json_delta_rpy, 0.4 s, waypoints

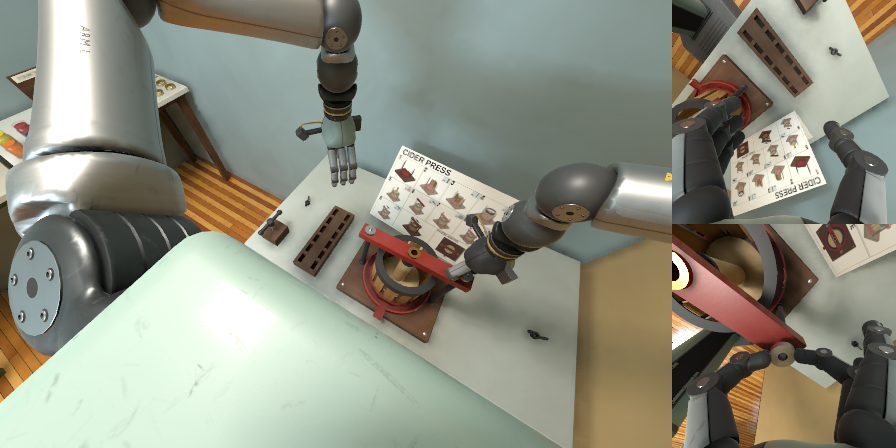R 441 -135 271, 3 -4 -100, 71 -71 5, 23, tips 0 -23 129, 23 90 139, 0 18 131, -23 90 139. L 507 273 372, 1 -1 -100, 71 70 0, 95, tips 0 57 145, 23 -56 147, 0 -56 147, -23 -56 147. Base. Camera 115 37 800, 45 28 -85, 52 -85 0

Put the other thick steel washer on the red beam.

{"right": {"position": {"x": 0.4, "y": -0.1, "z": -13.1}, "rotation": {"roll": 0.0, "pitch": -0.1, "yaw": 0.0}, "grip": 0.16, "thumb": {"thumb_x": 0.0, "thumb_y": 1.0, "thumb_z": 0.0}, "index": {"index_x": 0.0, "index_y": 0.4, "index_z": -0.2}, "middle": {"middle_x": 0.0, "middle_y": -1.0, "middle_z": 0.0}, "ring": {"ring_x": 0.0, "ring_y": 0.4, "ring_z": -0.2}}, "left": {"position": {"x": 0.0, "y": -0.3, "z": 0.1}, "grip": 0.76, "thumb": {"thumb_x": 0.0, "thumb_y": 0.4, "thumb_z": -0.1}, "index": {"index_x": 0.0, "index_y": -0.4, "index_z": 0.0}, "middle": {"middle_x": 0.0, "middle_y": -0.4, "middle_z": 0.0}, "ring": {"ring_x": 0.0, "ring_y": -0.4, "ring_z": 0.0}}, "base": {"forward": -0.2, "left": 0.0, "turn_left": 0.0}}
